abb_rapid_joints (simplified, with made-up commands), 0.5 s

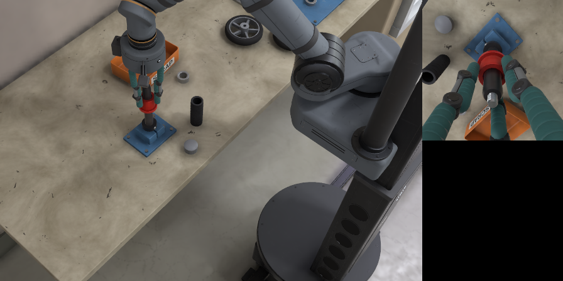R joints -68 37 35 96 -15 56 18, 456 345 950, 0 0 -100, 5 100 0, 36. Torso joints 784. Base. Camera -220 959 2064, 35 -46 -82, -76 -65 4
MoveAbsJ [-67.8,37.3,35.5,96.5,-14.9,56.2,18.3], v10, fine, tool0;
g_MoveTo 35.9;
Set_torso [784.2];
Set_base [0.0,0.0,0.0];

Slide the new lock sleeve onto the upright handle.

MoveAbsJ [-69.3,39.3,44.1,99.3,-10.8,42.4,21.7], v150, fine, tool0;
g_MoveTo 24.3;
